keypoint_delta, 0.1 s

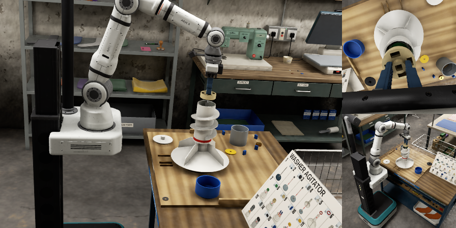R 207 559 1692, 0 100 0, 9 0 100, 23. Base. Camera 917, 3 37 93, 100 -9 0

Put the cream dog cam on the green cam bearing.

R500506500500501507499501495 B500500500
